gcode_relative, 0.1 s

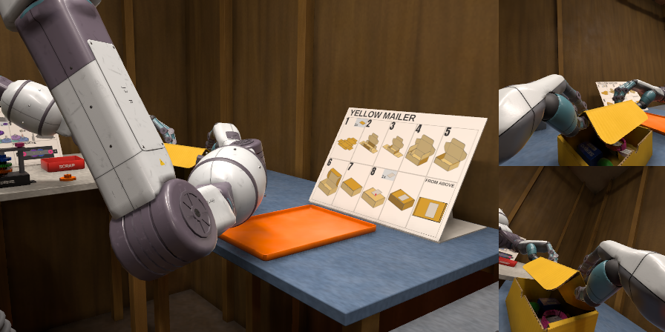R 623 -115 142, 46 69 -56, 51 32 80, 14, tips 21 38 153, 33 74 154, 7 71 152. L 648 75 144, 17 -80 -57, -68 32 -66, 1, tips 22 -45 153, 33 -66 154, 6 -67 152. Base. Camera -427 -907 362, 83 53 -19, 54 -84 0

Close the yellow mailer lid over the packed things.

T1 G91 G1 X1.1 Y-2.0 Z2.1 A-2.5 B-1.2 C0.4 S18.5
T1 M100 (index) -2.1 2.9 0.2
T1 M100 (middle) -0.4 2.4 0.7
T2 G91 G1 X0.0 Y0.0 Z0.0 A0.0 B0.0 C0.0 S0.0
